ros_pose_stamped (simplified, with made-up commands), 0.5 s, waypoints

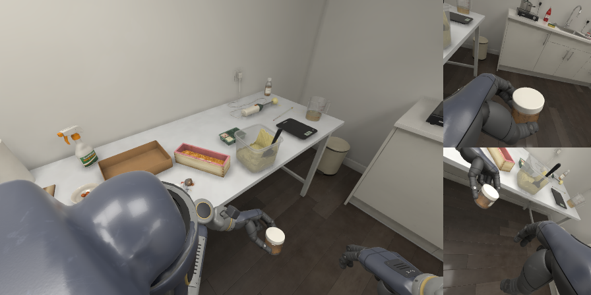R 409 -7 191, 2 -1 -100, 48 88 0, 69, tips 15 5 125, 24 89 126, 6 89 125, -10 41 66, -21 40 59. L 371 197 110, 20 -77 -60, -97 -25 0, 41, tips 29 -15 124, 21 -74 126, 3 -67 126, -10 -43 56, -22 -41 51. Camera 86 67 677, 49 62 -61, 79 -62 0
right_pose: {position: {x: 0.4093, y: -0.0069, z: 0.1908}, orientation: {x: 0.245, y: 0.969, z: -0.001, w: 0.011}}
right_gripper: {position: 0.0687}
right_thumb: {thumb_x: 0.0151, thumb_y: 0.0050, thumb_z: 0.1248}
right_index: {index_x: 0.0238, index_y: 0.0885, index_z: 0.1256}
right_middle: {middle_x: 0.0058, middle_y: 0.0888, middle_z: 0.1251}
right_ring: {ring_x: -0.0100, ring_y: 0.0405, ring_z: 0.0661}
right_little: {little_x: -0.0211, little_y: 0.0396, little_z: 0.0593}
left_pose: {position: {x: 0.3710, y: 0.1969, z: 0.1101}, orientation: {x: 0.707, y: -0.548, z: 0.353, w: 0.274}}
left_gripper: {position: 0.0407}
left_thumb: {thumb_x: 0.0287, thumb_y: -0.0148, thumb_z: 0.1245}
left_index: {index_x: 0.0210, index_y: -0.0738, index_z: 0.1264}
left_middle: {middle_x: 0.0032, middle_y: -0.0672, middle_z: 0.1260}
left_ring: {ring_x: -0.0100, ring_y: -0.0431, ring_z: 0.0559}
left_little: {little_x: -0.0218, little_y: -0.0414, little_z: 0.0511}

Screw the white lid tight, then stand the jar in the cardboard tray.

right_pose: {position: {x: 0.4283, y: -0.0999, z: 0.1963}, orientation: {x: 0.245, y: 0.970, z: -0.004, w: 0.010}}
right_gripper: {position: 0.0688}
right_thumb: {thumb_x: 0.0152, thumb_y: 0.0051, thumb_z: 0.1248}
right_index: {index_x: 0.0237, index_y: 0.0876, index_z: 0.1252}
right_middle: {middle_x: 0.0058, middle_y: 0.0892, middle_z: 0.1257}
right_ring: {ring_x: -0.0100, ring_y: 0.0406, ring_z: 0.0663}
right_little: {little_x: -0.0214, little_y: 0.0395, little_z: 0.0586}
left_pose: {position: {x: 0.3502, y: 0.2754, z: 0.1162}, orientation: {x: 0.824, y: -0.352, z: 0.408, w: 0.176}}
left_gripper: {position: 0.0271}
left_thumb: {thumb_x: 0.0217, thumb_y: -0.0668, thumb_z: 0.1045}
left_index: {index_x: 0.0201, index_y: -0.0435, index_z: 0.1164}
left_middle: {middle_x: 0.0052, middle_y: -0.0432, middle_z: 0.1151}
left_ring: {ring_x: -0.0101, ring_y: -0.0434, ring_z: 0.0557}
left_little: {little_x: -0.0211, little_y: -0.0406, little_z: 0.0519}
